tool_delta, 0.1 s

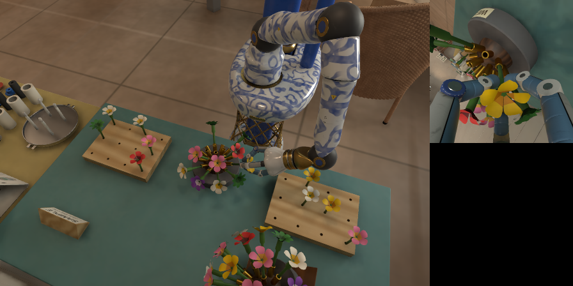R 89 764 474, -77 58 27, -16 24 -96, 8, tips 0 -11 145, 11 6 144, -11 6 145. Base. Camera 867, -1 81 59, 100 1 0

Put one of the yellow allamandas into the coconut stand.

R506504501500500500499t500499500i501500501m500500500 B500500500
